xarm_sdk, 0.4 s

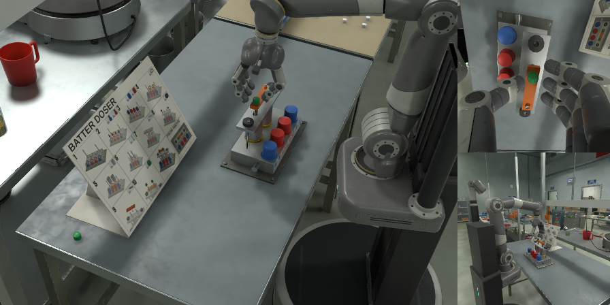R 425 -31 1040, 6 -1 -100, 98 -19 6, 28, tips 0 -26 176, 30 24 178, 0 25 178, -30 24 178. Base. Camera 371 1246 2017, 7 -72 -69, -99 -13 3
arm.set_servo_cartesian([424.9, -30.9, 1039.9, 176.4, -0.3, 79.1])
arm.set_gripper_position(155)
arm.move_thumb(0.0, -26.4, 175.7)
arm.move_index(30.3, 24.4, 178.3)
arm.move_middle(0.0, 24.5, 177.9)
arm.move_ring(-30.3, 24.2, 178.2)
base.move(0.0, 0.0, 0.0)

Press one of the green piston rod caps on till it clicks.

arm.set_servo_cartesian([449.7, -36.6, 1044.2, 176.5, -0.3, 79.1])
arm.set_gripper_position(156)
arm.move_thumb(0.0, -26.6, 175.6)
arm.move_index(30.3, 24.2, 178.4)
arm.move_middle(0.0, 24.7, 177.8)
arm.move_ring(-30.3, 24.5, 178.1)
